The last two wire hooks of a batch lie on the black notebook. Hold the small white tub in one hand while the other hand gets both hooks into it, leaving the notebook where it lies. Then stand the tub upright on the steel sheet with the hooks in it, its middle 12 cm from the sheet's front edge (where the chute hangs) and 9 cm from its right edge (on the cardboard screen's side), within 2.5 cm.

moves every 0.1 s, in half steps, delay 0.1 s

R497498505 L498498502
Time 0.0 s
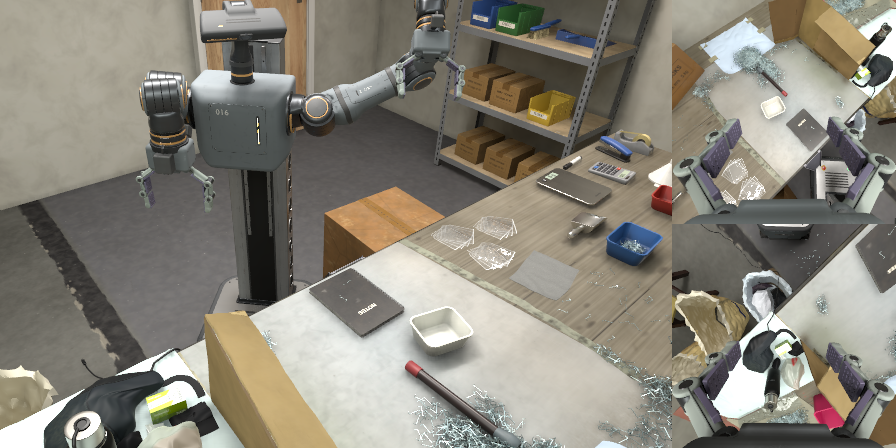C534 R427647473500600500600500492106e404614547 L554603521499574433400500501106e558618617

R497496505e500500498 L497494503
R497488505e500488500 L497486503e500488498
R497474505e500474500 L497472503e500474498
R497458507e500464498 L499458504e502462498
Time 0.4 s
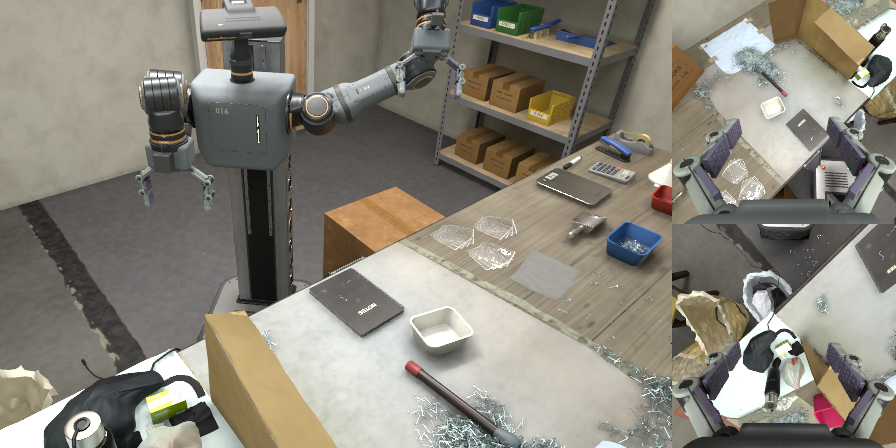C534 R427644473500600500600500492106e404612547 L553601521499574433400500501106e558615617

R497448505e501466494 L499446504e498448500
R497438505e499478486 L497438503e491434506
R497438505e499472488 L497436503e489430506
R497444505e499462494 L497440503e494440501
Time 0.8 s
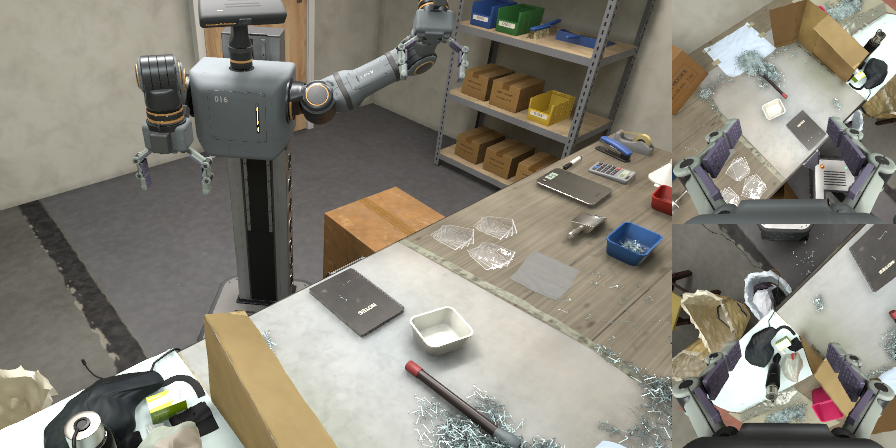C534 R427632473500600500600500492106e404605546 L553588521499574433400500501106e557603618

R497448505e500452500 L498444502e500448498
R497450505e500452500 L498448502e502452498
R499446504e500450500 L498446502e500450498
R497448505e500452500 L497448503e502450498
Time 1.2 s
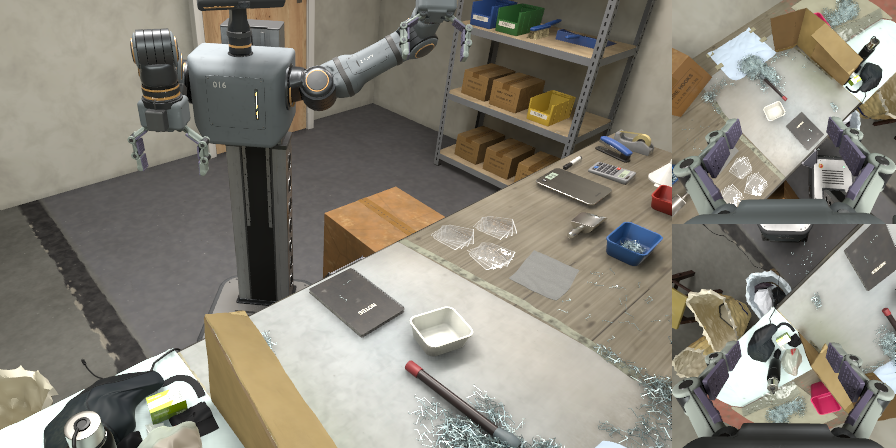C534 R427623473500600500600500492106e404595546 L554580521499574433400500501106e557593618

R497448505e500450500 L497446503e500450498
R497448505e500452500 L497448503e502450498
R497448505e500452500 L498446502e500450498
R497446505e500450500 L498446502e500448498
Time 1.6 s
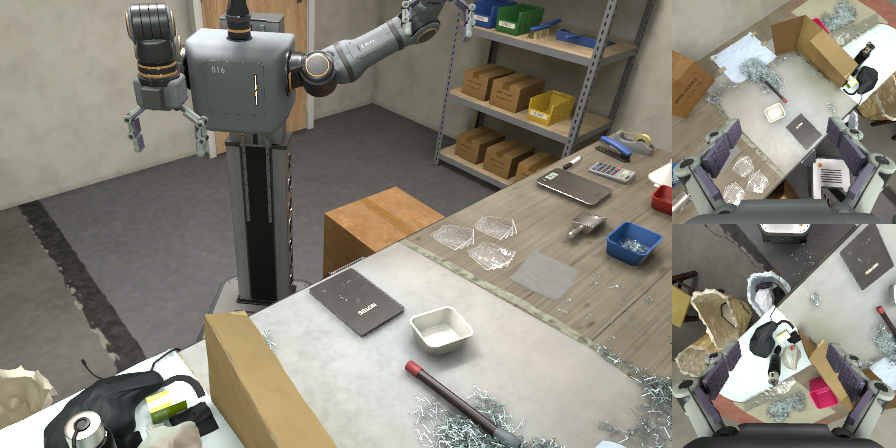C534 R427612473500600500600500492106e404585546 L553568521499574433400500501106e557583618

R497448507e500452500 L499446504e500450498
R497454507e500446502 L497454505e507460494
R497466505e502434510 L497464503e514476487
R497480505 L497478503
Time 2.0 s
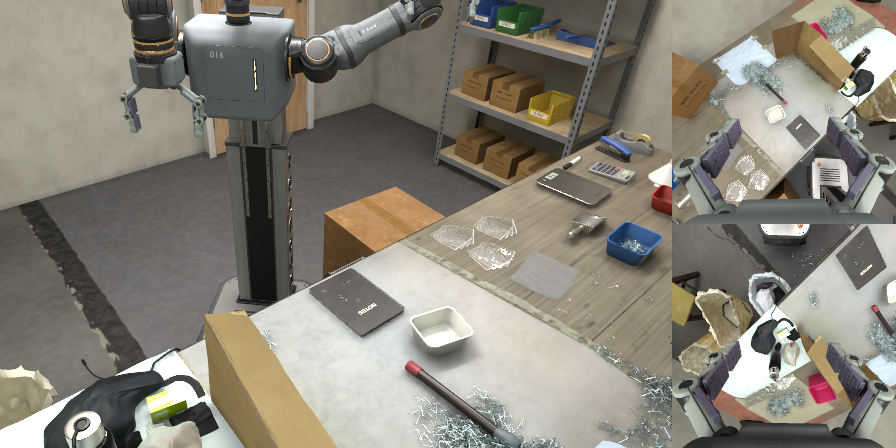C534 R427605473500600500600500492106e404574547 L553561521499574433400500501106e558576617

L498490502
hold
hold
hold
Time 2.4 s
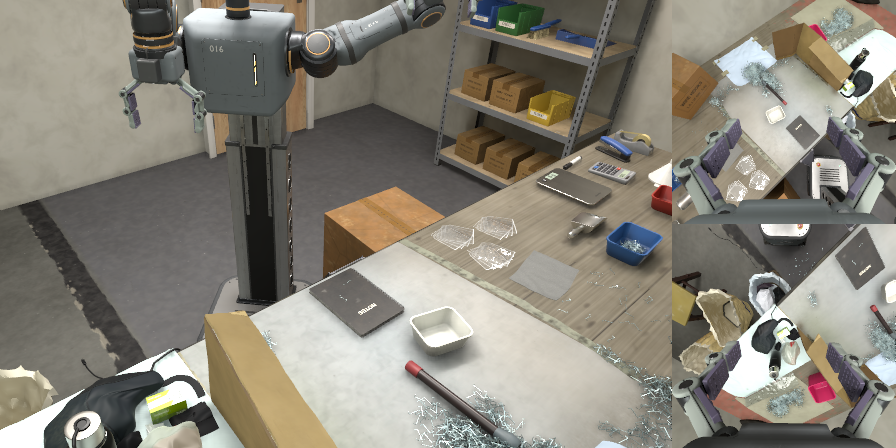C534 R427604473500600500600500492106e404572547 L553560521499574433400500501106e558575617

hold
hold
L500498500500498502500
L501502494499494504500
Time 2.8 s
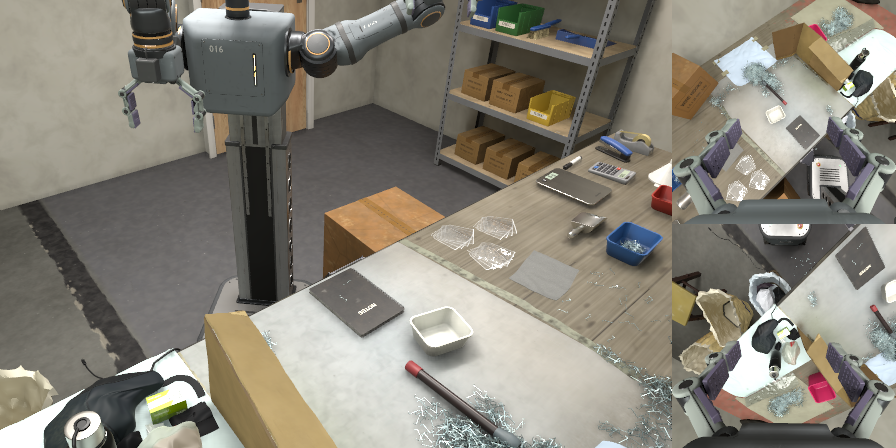C534 R427604473500600500600500492106e404572547 L554560521499574433400500501106e558575617

L503508483498490511500
L506514472497484517500
L512522459499476525500
L516528450498468531500
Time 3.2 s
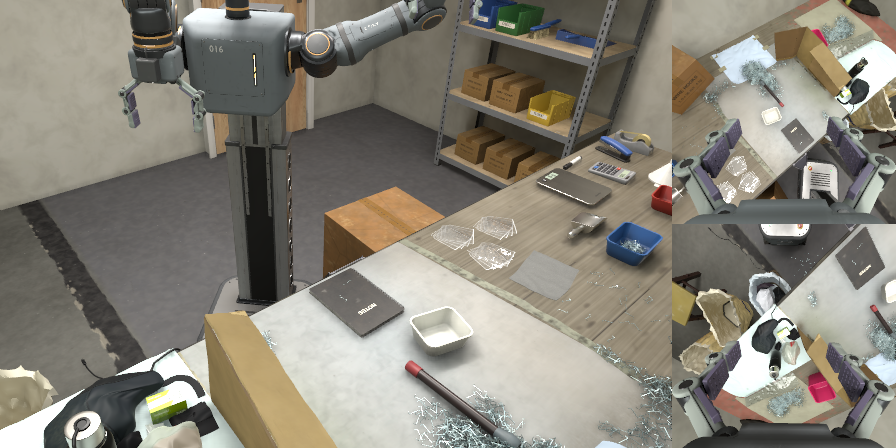C534 R427604473500600500600500492106e404572547 L555563515498574432401489491106e560576613

L518538441498462537500
L520546432499458541500
L523558426498452547500
L526570421499446553500
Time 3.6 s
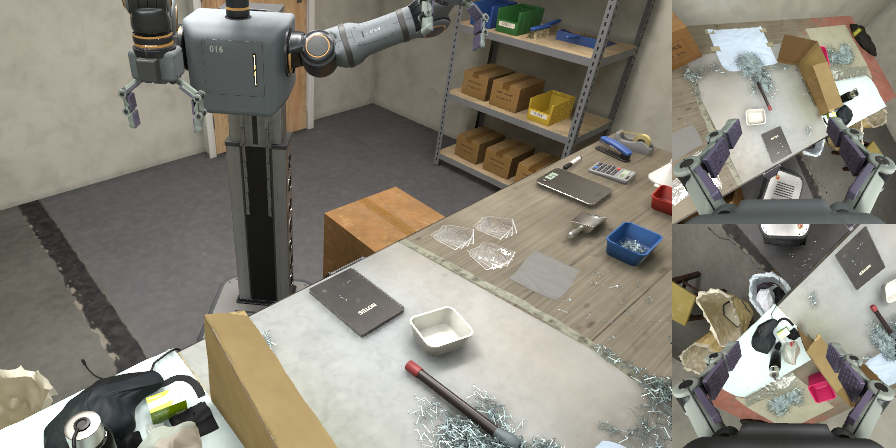C534 R427604473500600500600500492106e404572547 L560574500496573431417459461106e562580606

L527582416500440557500
L531596416501436561500
L532608420502432565500
L533622423502428567500
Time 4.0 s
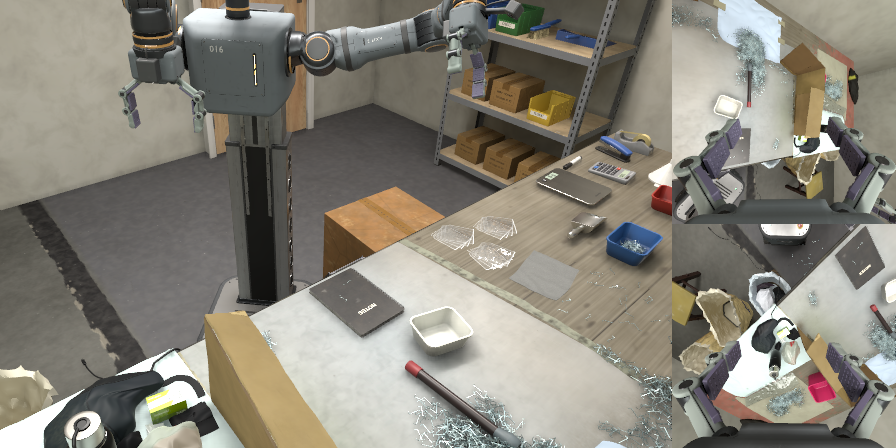C534 R427604473500600500600500492106e404572547 L566590486496572430455436437106e564589596

L534636429502424567500
L534648440504422569500e502574463
L532658450504422569500e500576469
L533666462504420569500e497574478
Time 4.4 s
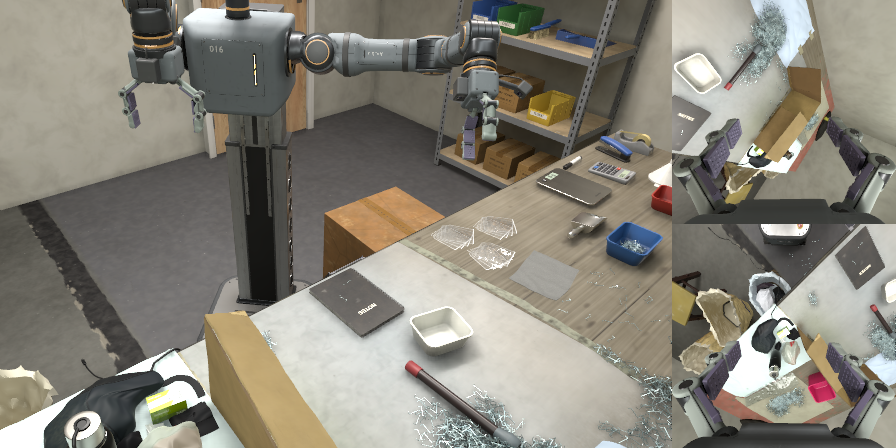C534 R427604473500600500600500492106e404571547 L574622471498572431530435430106e565602589

L529672475504420567500
L527674490505420562500
L524674505505422560500
L520672518504424556500
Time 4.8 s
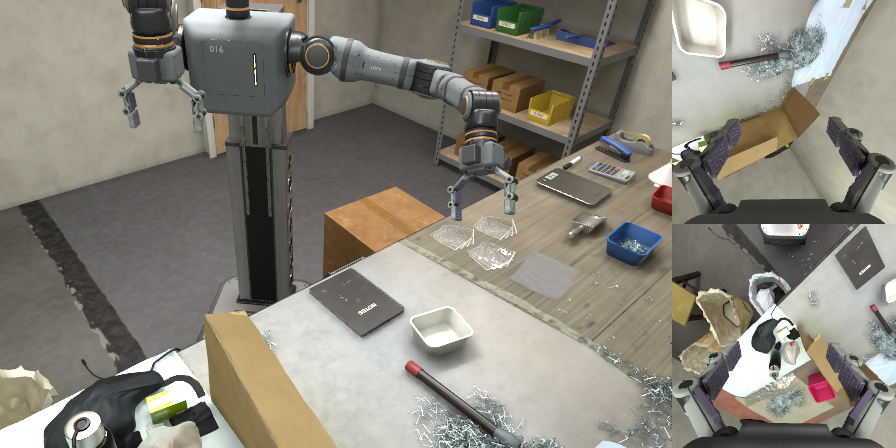C534 R427604473500600500600500492106e404571547 L579656469502574433583461459106e563617587

L516666529505428554500
L512658538505432550500
L510648545503436544500
L507636550502440538500
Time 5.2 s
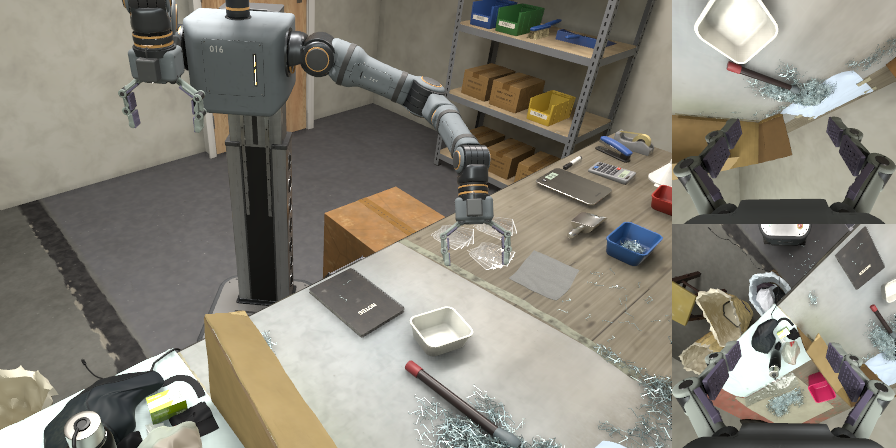C534 R427604473500600500600500492106e404571547 L582683474506577436599489496106e561629590

L503618551503446534500
L502602549502454530500
L500588547502460526500
L499572543502466520500
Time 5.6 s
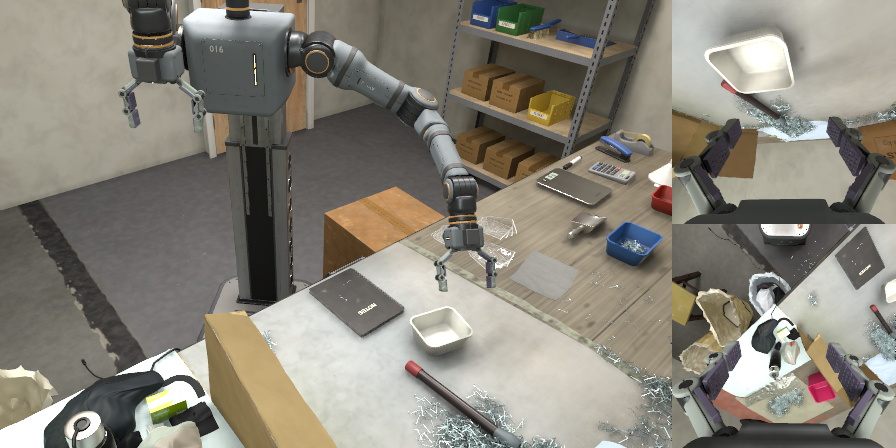C534 R427604473500600500600500492106e404572547 L583705483509579440596510528106e558638593

L497554535501474516500
L497536525500482510500
L497520517501490506500
L498506509
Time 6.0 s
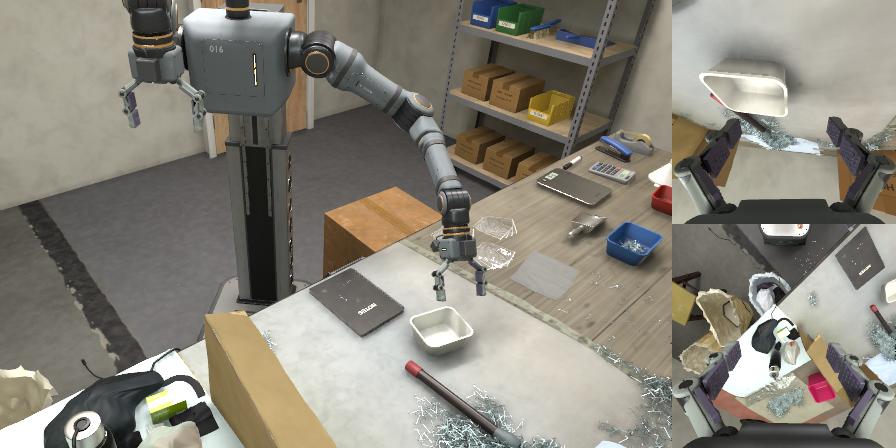C534 R427604473500600500600500492106e404572547 L583714488511580442590517541106e556641596

L499498504
L498496502500500500500
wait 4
L497494505
L495492507
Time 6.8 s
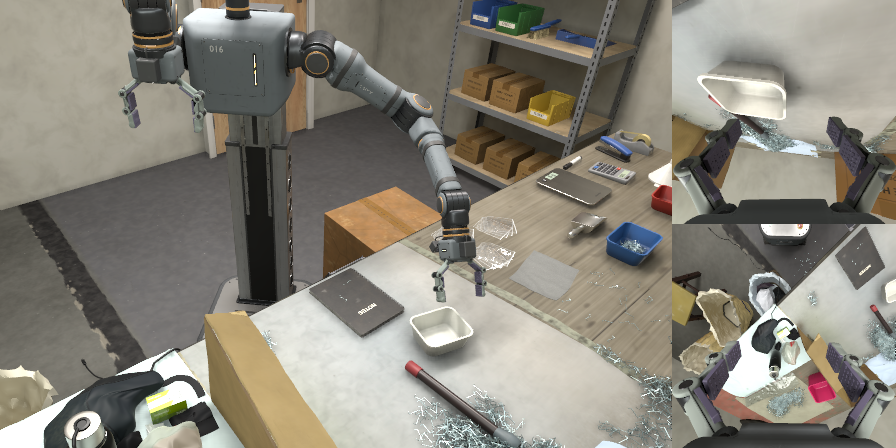C534 R427604473500600500600500492106e404572547 L583714488511581442590517541106e556641596

hold
hold
hold
L498498502500500500460
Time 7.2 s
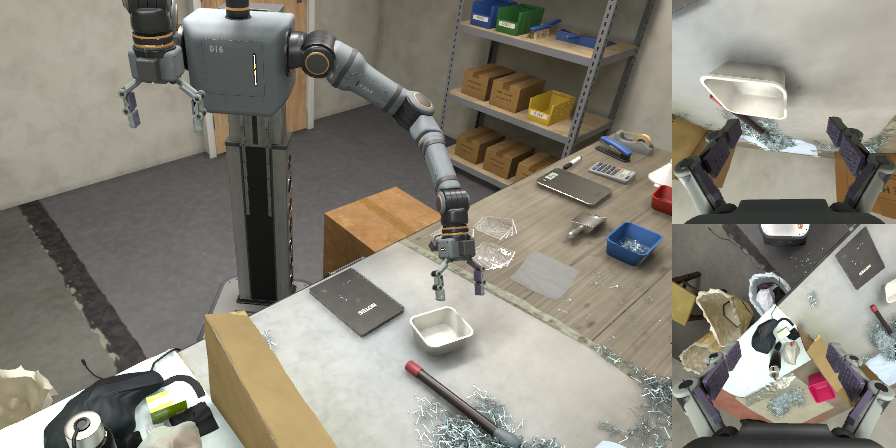C534 R427604473500600500600500492106e404572547 L582713488511581442590517541106e557640596

L498502502500500500460
L498508500500500500460
L498512500500500500460
L498512500500500500460
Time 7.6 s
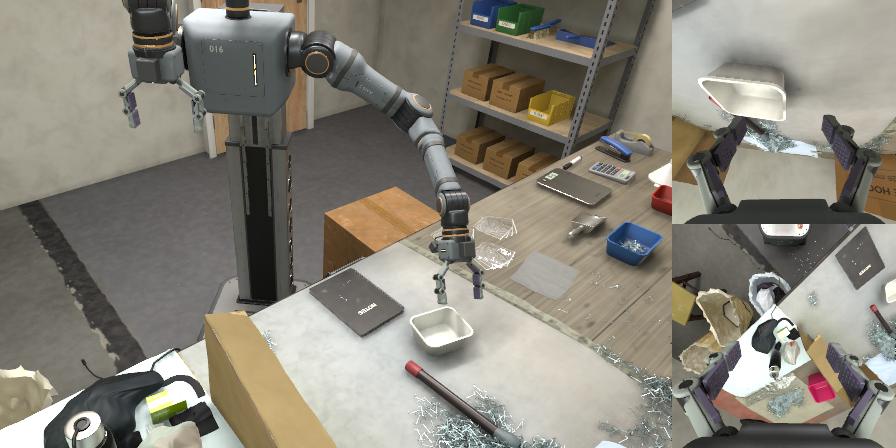C534 R427604473500600500600500492106e404572547 L582715488511581442590517541084e555642595

L498512500500498500460
L498516498498498500462
L498524492
L499534488500500498490
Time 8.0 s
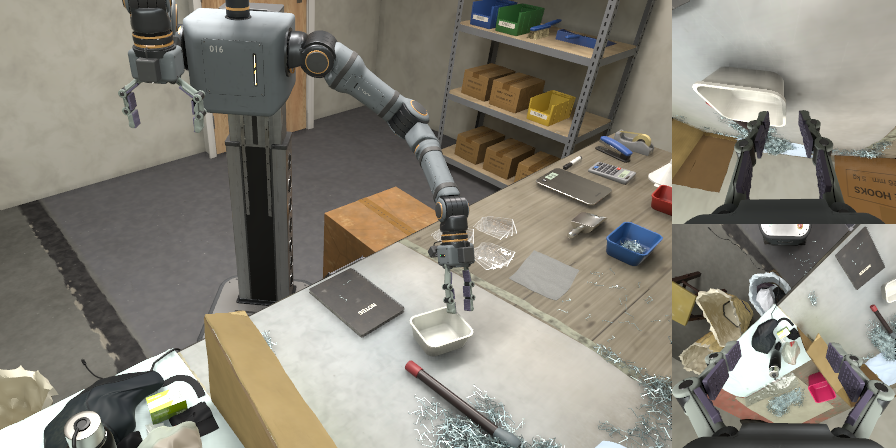C534 R427604473500600500600500492106e404572547 L583720487511581442589518541030e553646594

L499538484
L499532486
L498518492
hold
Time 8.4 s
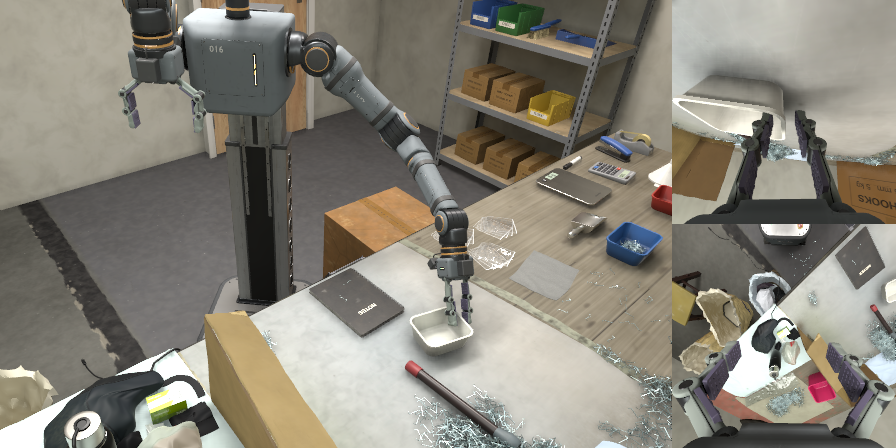C534 R427604472500600500600500492106e404572547 L583726484511581442589517541030e547653589

hold
L499496504500500500470
L498496502
hold
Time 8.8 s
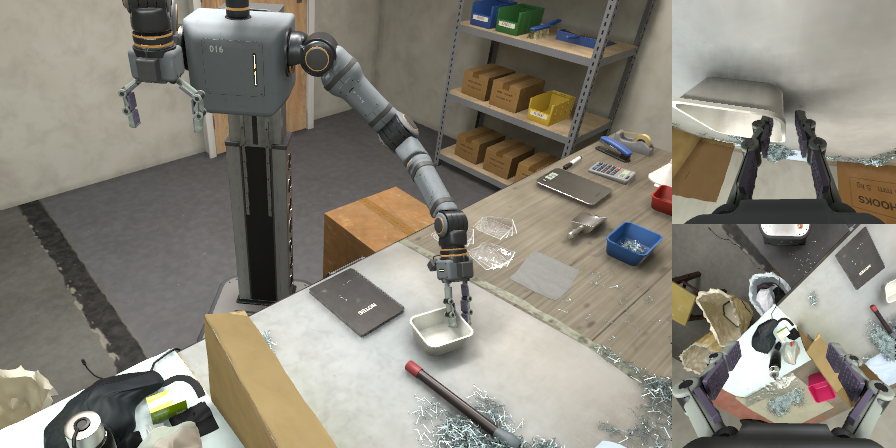C534 R427604473500600500600500492106e404572547 L583726484511581442589517541024e547653588

hold
hold
hold
hold
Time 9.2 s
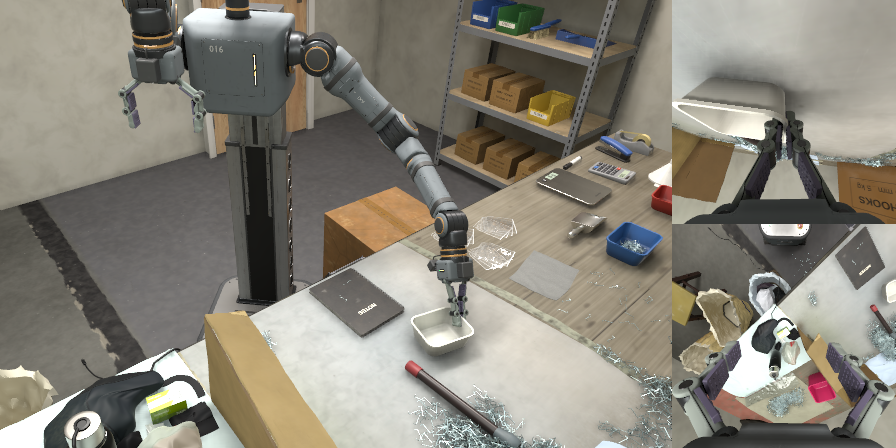C534 R427604473500600500600500492106e404572547 L583726484511581442589517541002e547653588

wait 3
R497502507
R498510502499502496500
R503524497500506492500
R506542489503512487500
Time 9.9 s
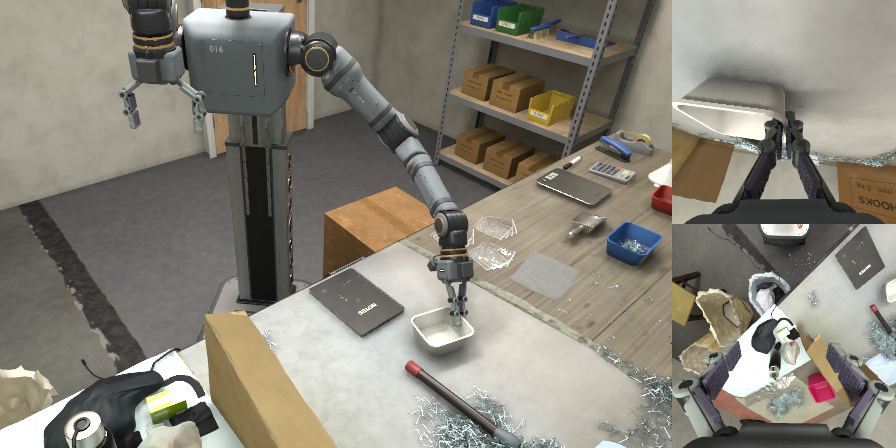C534 R428605472501600500600499491106e404571547 L583726484511581442589517541002e547653588

R512562481506518480500
R515582474507524476500e484582465
R519598473510528471500e482586471
R518610478511534467500e481600469
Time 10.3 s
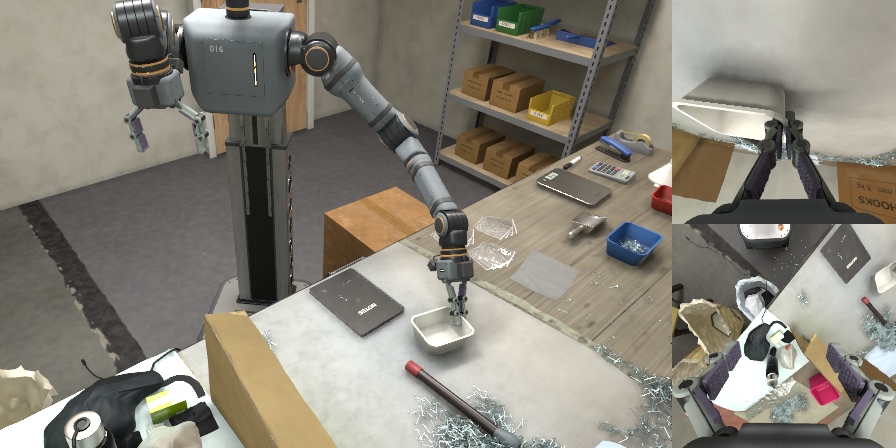C534 R431620467517599504596485476106e402585541 L583726484511581442589517541002e547653588

R519622482515540464500e478614476 Le500504498
R518630488519544463500
R515634495521546463500
R511640504525548464500
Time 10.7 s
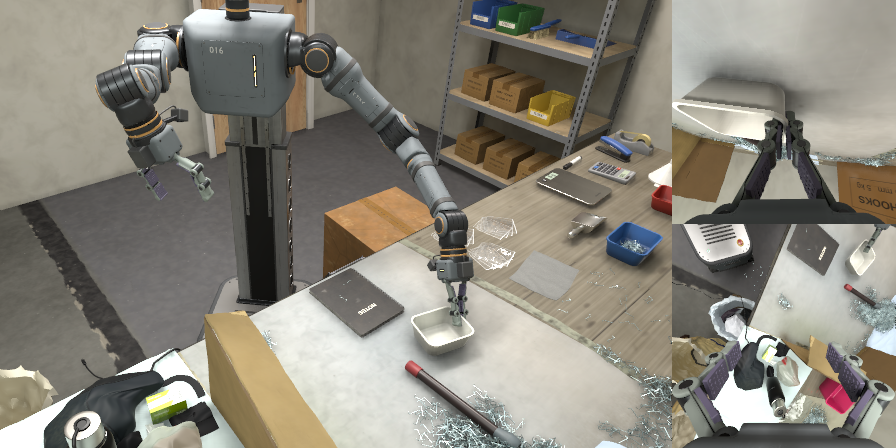C534 R435645463541591508579469448106e397609538 L583726484511581442589517541002e547653588

R507638513527550465500
R503632522528550469500
R500624531529548471500
R498612537529544473500
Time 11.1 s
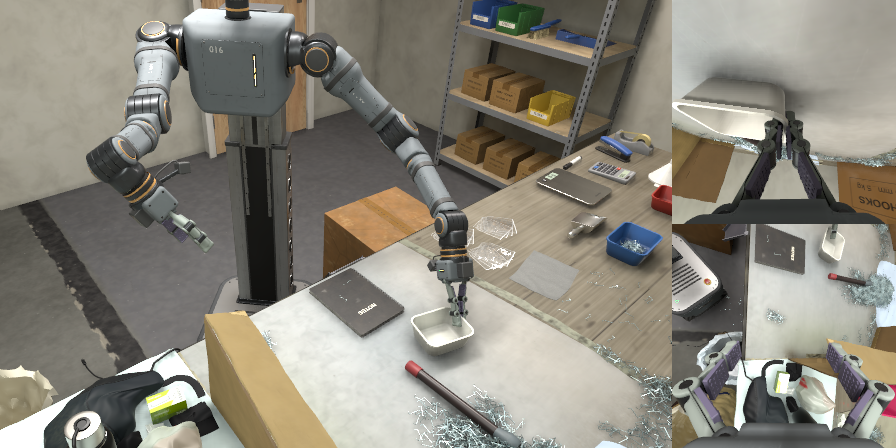C534 R436668465559581507554467423106e394634543 L583726484511581442589517541002e547653588

R497598542528540478500
R495584542524534480500
R494568538521528485500
R495552532518522488500
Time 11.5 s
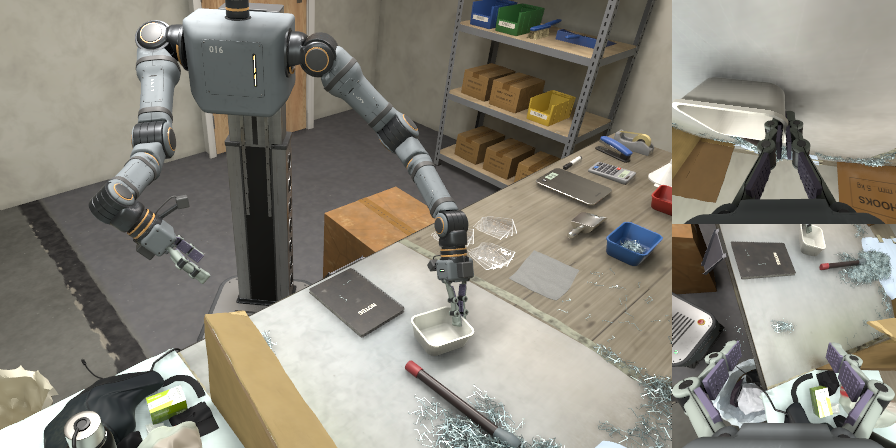C534 R436688473572569504526478406106e391651552 L583726484511581442589517541002e547653588

R495534524512516491500
R496520517507508494500
hold
hold
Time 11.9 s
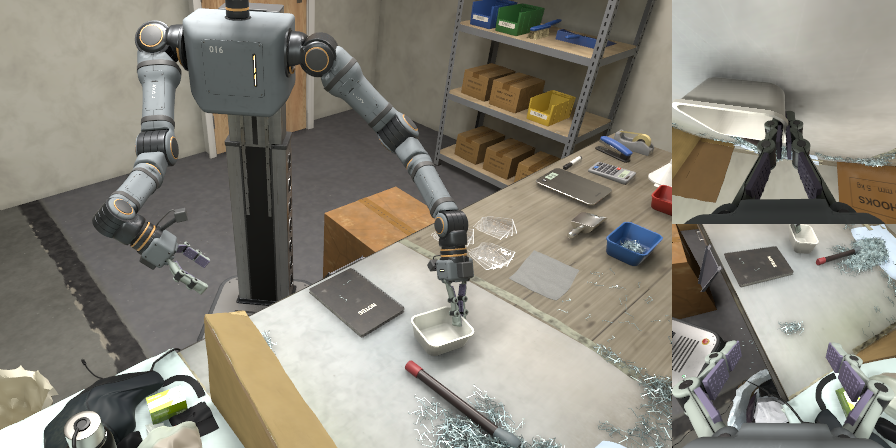C534 R435693476575566502518483403106e390656556 L583726484511581442589517541002e547653588

hold
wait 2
R499496504
R497494505
hold
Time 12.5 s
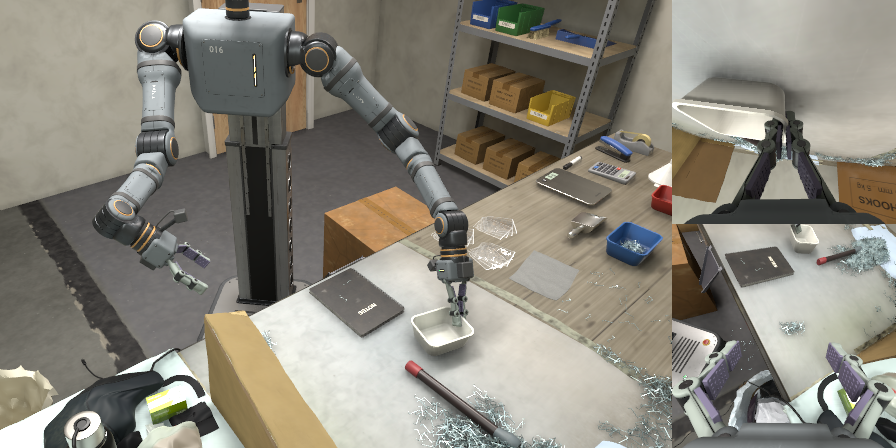C534 R435693476575566502518483403106e390656556 L583726484511581442589517541002e547653588

hold
hold
L486482501
L471466500
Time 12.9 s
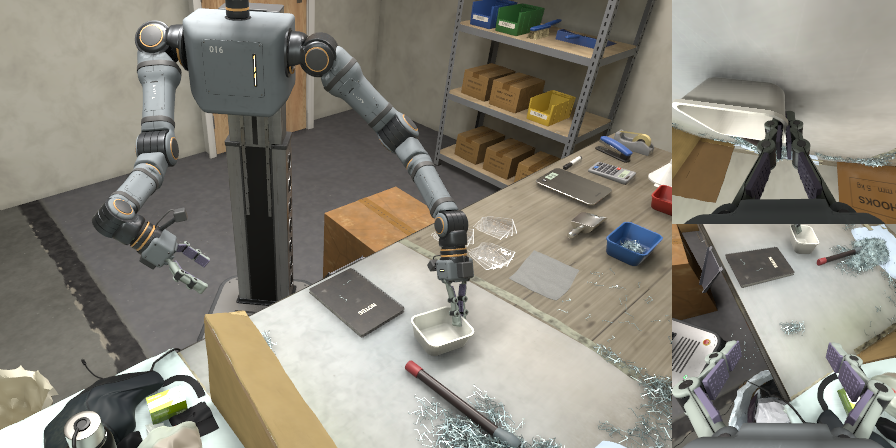C534 R435693476575566502518483403106e390656556 L582726484511581442589517541002e547653589

L449442499
L430430497
L408434491498504500500
L391450489498506502500
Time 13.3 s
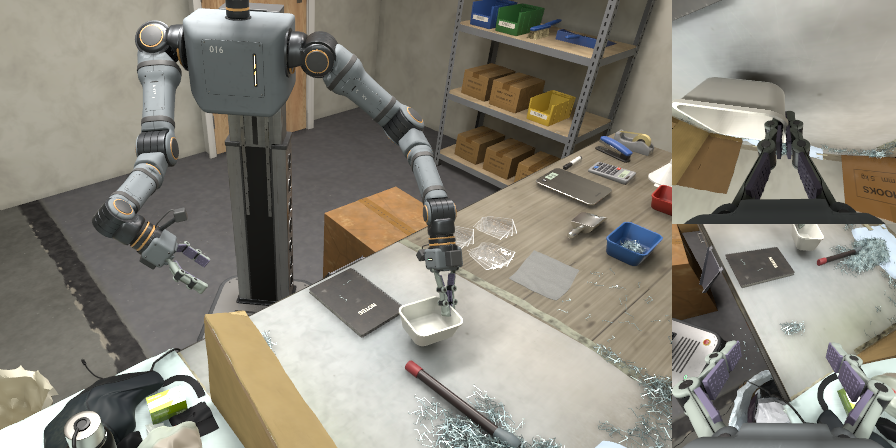C534 R435693476575566502518483403106e390656556 L567713482511581442590517541002e552648594

R498498502 L381472489500508502500
L375486488500510502500
L372494486500510500500
L375496488498510500500
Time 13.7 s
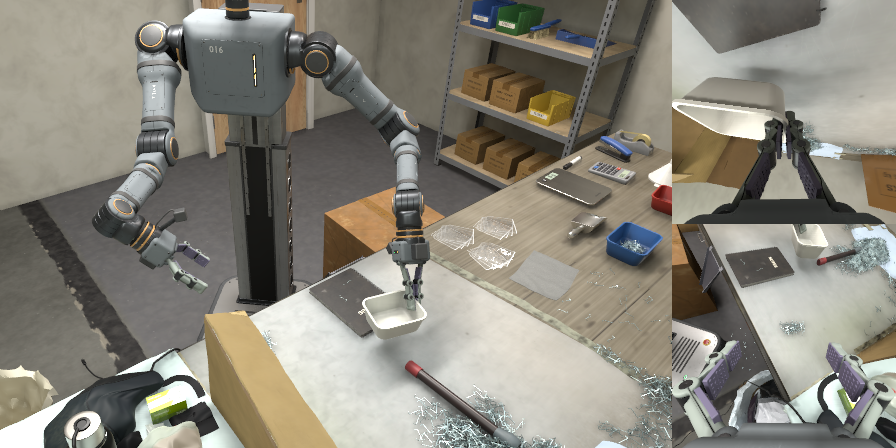C534 R435693476575566502518483403106e390656556 L547711480508581442592517536002e545656594

L375496488498510500500
L375496488500510500500
L374496486500510502500
L375496488500510502500
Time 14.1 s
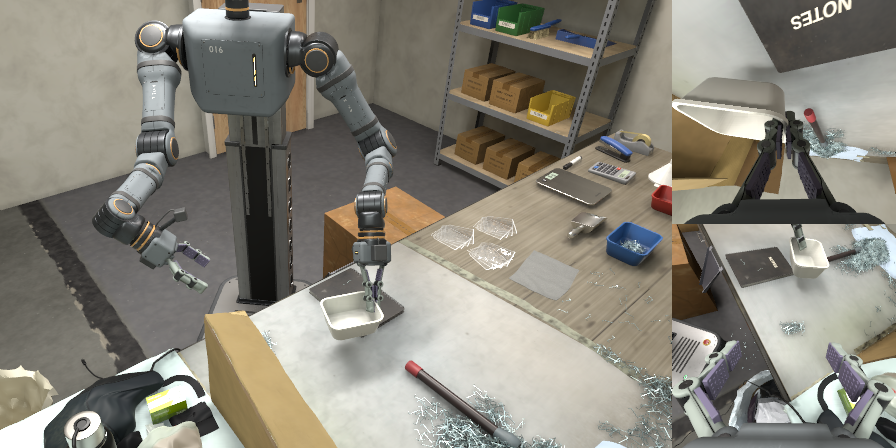C534 R435693476575566502518483403106e390656556 L523711477504581441594517530002e529669591

L375496488498510502500
R501498504500500500483 L375498488498510500500
R510504506 L375498488498510500500
R520512508500502500460 L375496488500510500500
